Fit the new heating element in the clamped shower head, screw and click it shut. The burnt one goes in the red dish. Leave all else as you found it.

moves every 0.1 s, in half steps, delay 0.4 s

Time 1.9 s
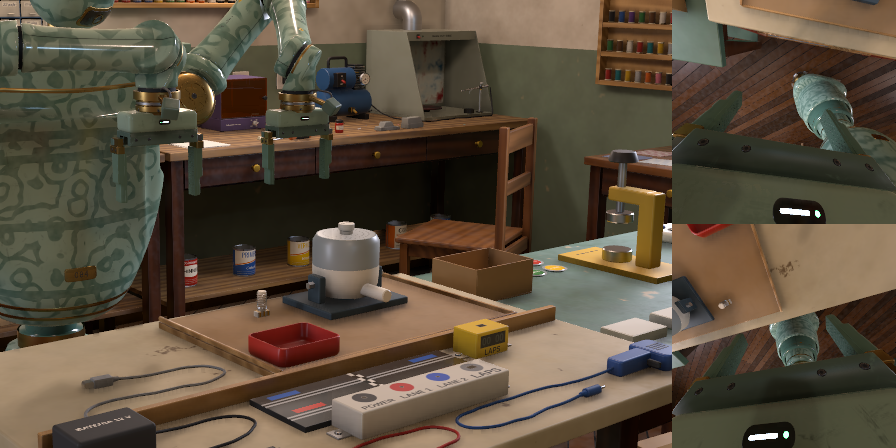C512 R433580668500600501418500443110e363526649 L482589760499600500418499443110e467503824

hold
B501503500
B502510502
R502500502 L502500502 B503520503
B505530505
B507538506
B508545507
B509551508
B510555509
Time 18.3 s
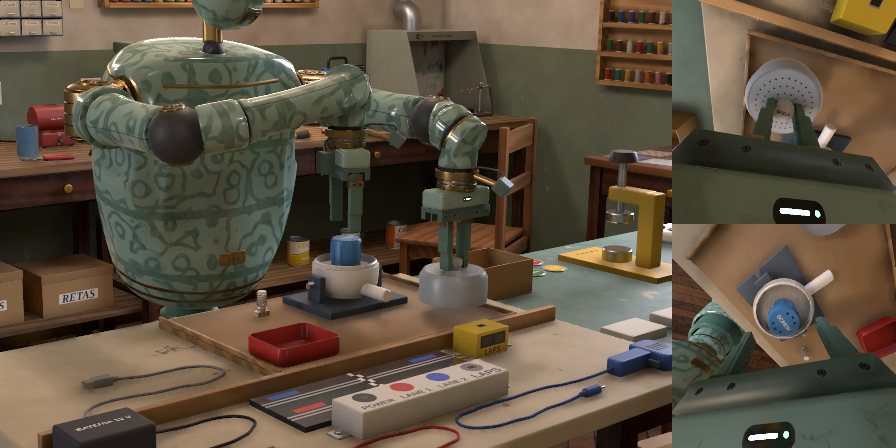C512 R504598705500600500530500405085e439557677 L548611692500600500422500437025e546559765

L531448506
L521464505
L510482503
hold
hold
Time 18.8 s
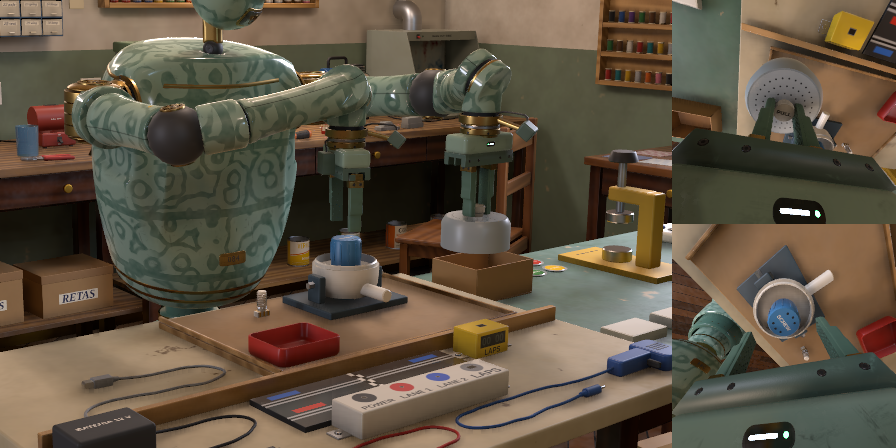C512 R504598705500600500530500405085e439557677 L558589693499600500422500437025e545547764

hold
R500524500500500500490
R502548500
R502552502
R500544502
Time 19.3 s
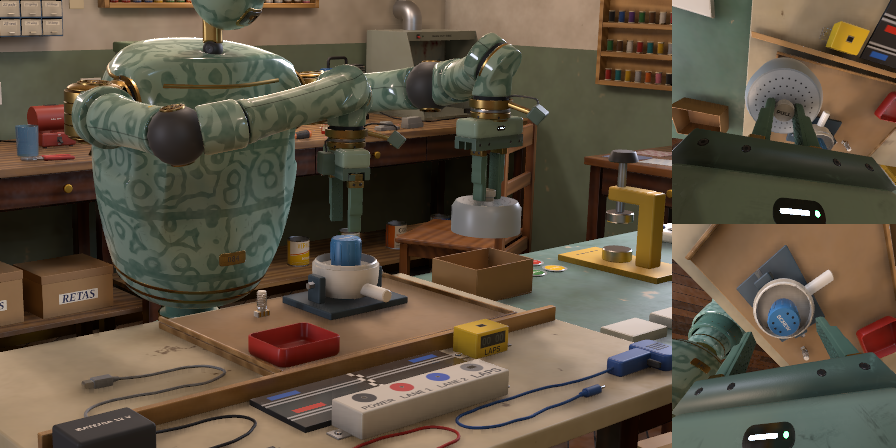C512 R504598705500600500530500405085e439557677 L561585694500600500422500437025e544545763

R500530502
R498516500500500500460
R500504500500500500460
R500500500500500500460
R500500500500500500490
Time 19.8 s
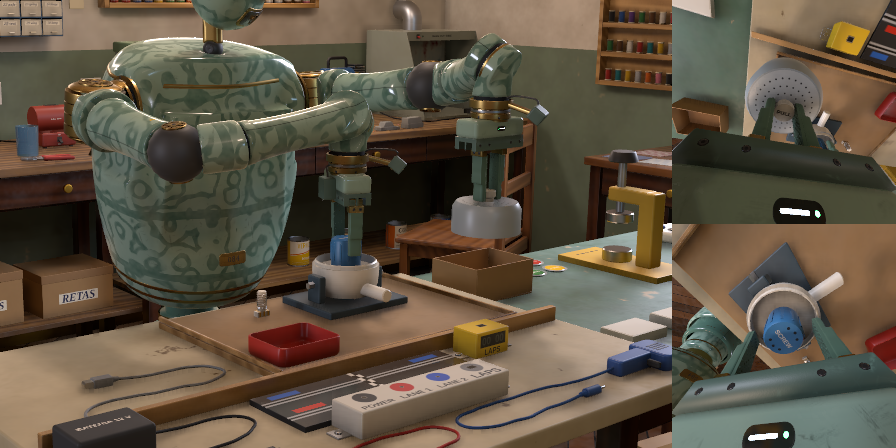C512 R505609705500600500530500405075e439564677 L561585694500600500422500437025e544545763

R500500500500500500490
R500500500500500500490
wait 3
R500498500500468500500
R498498500500436500500
R498498500500412500500
R498498500500394500500
R500498500500388500500
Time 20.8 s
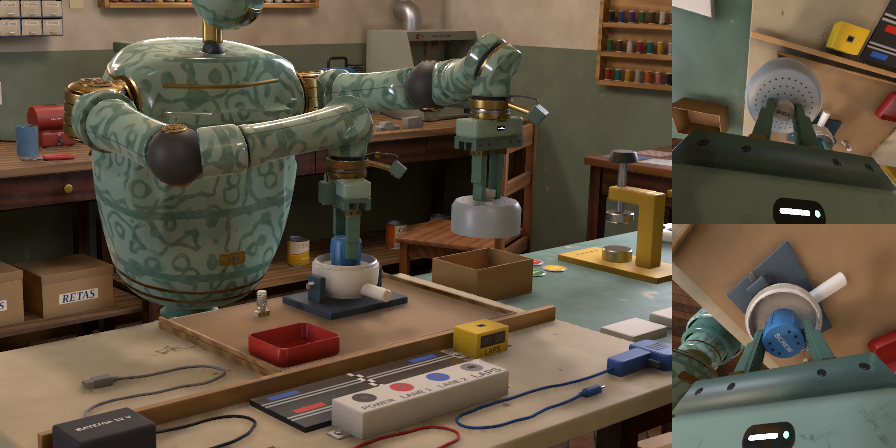C512 R505610705500600500530500405051e439565677 L561585694500600500422500437025e544545763

R500498500500388500500
R498498500500388500500
R498498500500390500500
R498498500498390500500
R498498500498390500500
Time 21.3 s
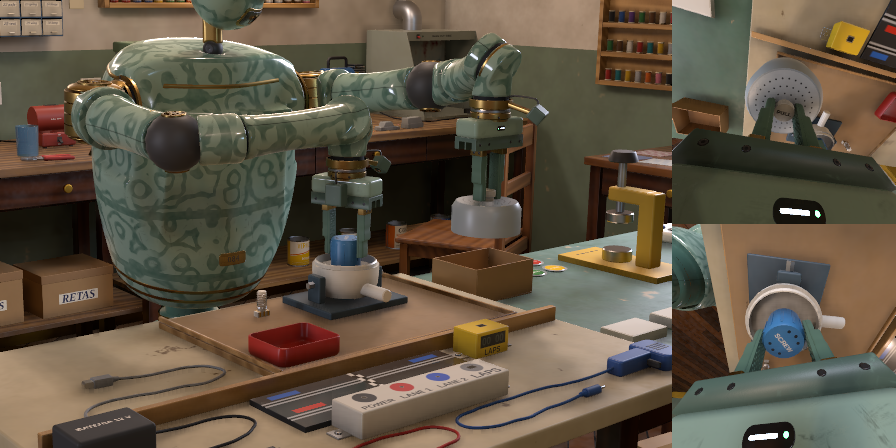C512 R505610705500600500591500458051e438559676 L561585694500600500422500437025e544545763

R498498500498388502500e500482502
R498498500498388500500
R498498500498390500500
R498498500498390500500
R498498500498390500500
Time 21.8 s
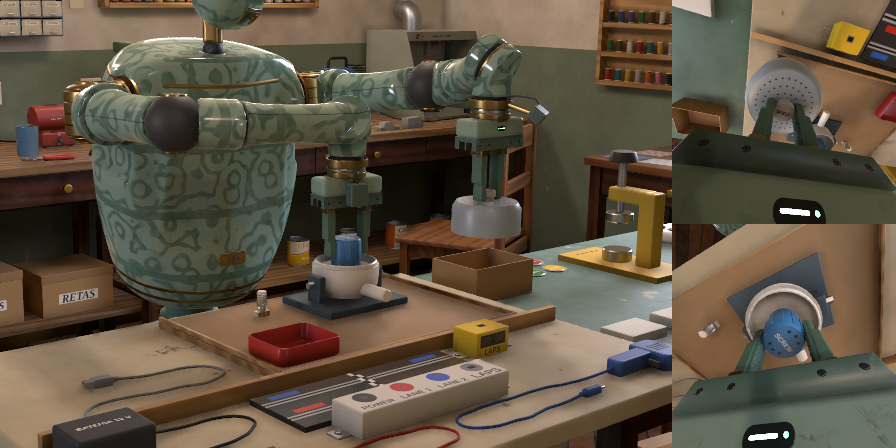C512 R505610705500600500582499557051e438552676 L561585694500600500422500437025e544545763

R498498500498388500500
R498498500498388500500
R498498500498390500500
R498498500498390500500
R498498500498390500500
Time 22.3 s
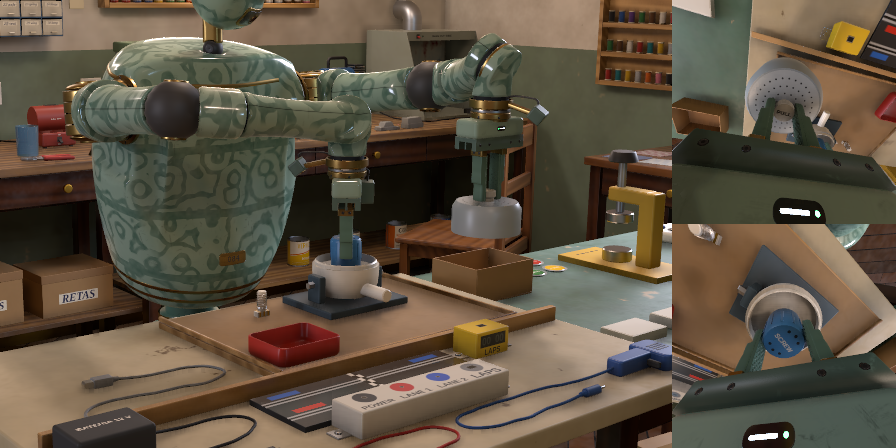C512 R505610705500600501492499600051e438547677 L561585694500600500422500437025e544545763

R500498500498390500500
R500498498498390500500
R500498498498388498500
R500498498498390498500
R500498500498390498500e500492502
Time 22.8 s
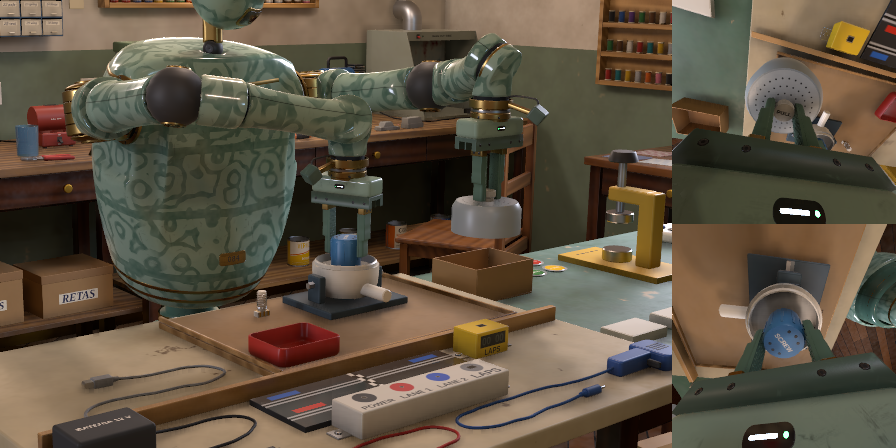C512 R505610705500600501409499542051e439542678 L561585694500600500422500437025e544545763

R500498500498394498500
R500498500498416498500
R500498500498444498513
R500498500500466498500
R498500500500488500500
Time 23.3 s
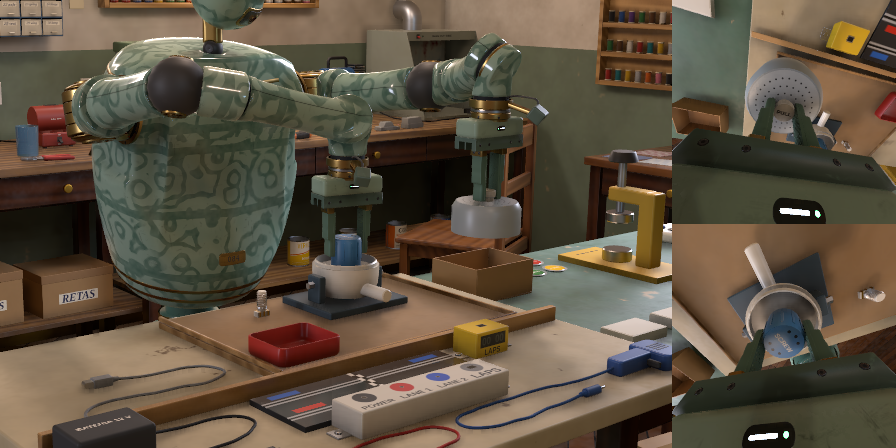C512 R505610705499600501418500443051e439539679 L561585694500600500422500437025e544545763

R498500500498524500500
R500500500498556500500
R500498502500580498500
R500498502500594498500
R498498500500600500500
